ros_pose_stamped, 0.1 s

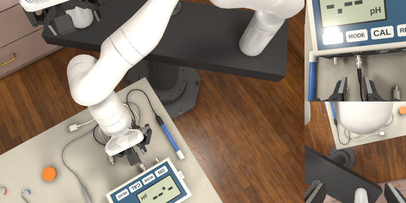R 344 -155 365, 2 8 -100, 48 -88 -6, 85. L 547 -2 78, 27 32 -91, 59 -80 -11, 26. Camera 645 69 880, -29 -6 -95, -18 98 -1
right_pose: {position: {x: 0.3442, y: -0.1551, z: 0.3646}, orientation: {x: -0.968, y: -0.246, z: -0.022, w: 0.037}}
right_gripper: {position: 0.0853}
left_pose: {position: {x: 0.5470, y: -0.0019, z: 0.0784}, orientation: {x: -0.932, y: -0.292, z: -0.181, w: 0.113}}
left_gripper: {position: 0.0258}

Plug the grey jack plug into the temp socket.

right_pose: {position: {x: 0.3441, y: -0.1550, z: 0.3647}, orientation: {x: -0.968, y: -0.246, z: -0.022, w: 0.036}}
left_pose: {position: {x: 0.5109, y: -0.0055, z: 0.0756}, orientation: {x: -0.950, y: -0.245, z: -0.179, w: 0.074}}
